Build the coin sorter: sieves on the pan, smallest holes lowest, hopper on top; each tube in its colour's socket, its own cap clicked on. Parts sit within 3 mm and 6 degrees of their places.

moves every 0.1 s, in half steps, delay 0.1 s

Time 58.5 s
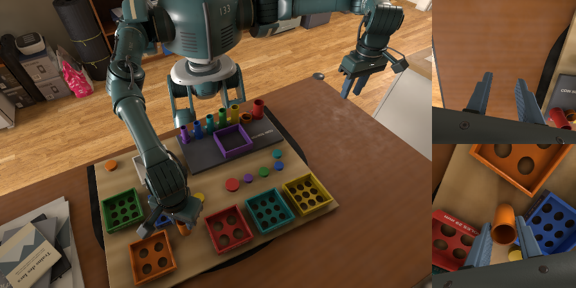C551 R469654309500600501406500535032e436591376 L593625394501600499405501469033e613585464

R506430511
R515412531500502500500
R527420556
R539446580500504500500e447428513
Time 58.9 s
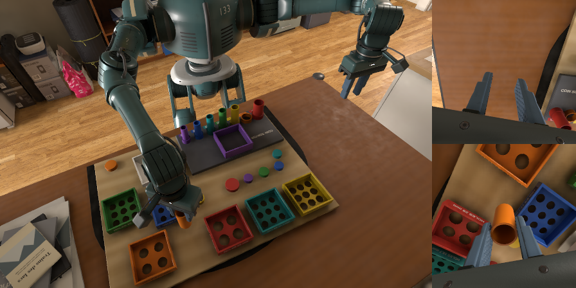C551 R471640313500600501406500535032e430580377 L593625394501600499405501469033e613585464

R548470598
R548482604502504498500
R550484605502504498500
R550484605500504500500
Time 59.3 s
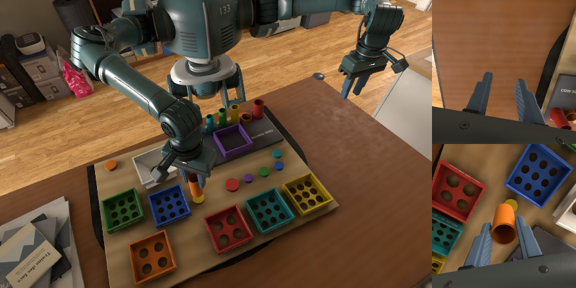C551 R480633333500600500407500538032e422569380 L593625394501600499405501469033e613585464

R550484605500504500500
R551484603e509462516
R551484603502504500500
R550484605502504500500
